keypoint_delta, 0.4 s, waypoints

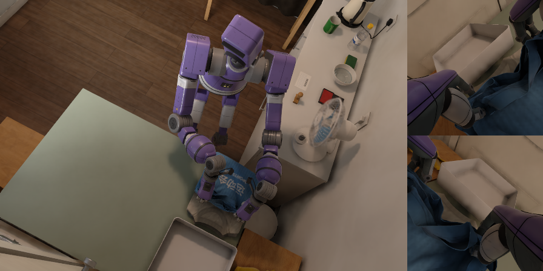R 263 1528 360, 2 100 7, -27 7 -96, 2, tips 14 43 122, 18 61 125, 4 59 125, -13 55 122. L 426 1529 282, 4 100 5, 61 -6 79, 2, tips 23 -41 123, 25 -60 126, 3 -56 125, -12 -51 122. Base. Camera 2426, 15 91 40, 99 -16 0

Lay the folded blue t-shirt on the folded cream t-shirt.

R497512483502498507504499516t505527486i502479491m501490495r500499499 L493511484507499507513500514t497471485i494523490m501509495r500500500 B500500500
